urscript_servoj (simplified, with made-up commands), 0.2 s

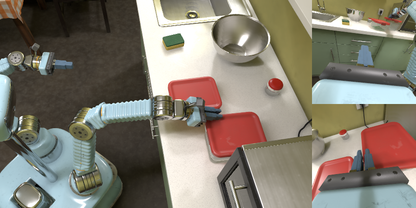R joints 120 -34 52 72 36 45 167, 477 -561 1045, 63 -66 -41, -74 -67 -5, 11. L joints -37 -33 -16 128 48 31 104, 359 105 956, 57 -82 -9, -82 -57 0, 0. Torso joints 235. Camera -53 -666 1927, 42 30 -86, 59 -81 1
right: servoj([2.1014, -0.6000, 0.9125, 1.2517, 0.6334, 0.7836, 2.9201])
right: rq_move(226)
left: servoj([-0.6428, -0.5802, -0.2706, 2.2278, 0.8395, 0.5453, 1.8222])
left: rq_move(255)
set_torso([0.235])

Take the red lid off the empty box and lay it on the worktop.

right: servoj([2.0555, -0.6410, 0.9042, 1.2501, 0.6389, 0.8140, 2.9410])
right: rq_move(255)
left: rq_move(253)
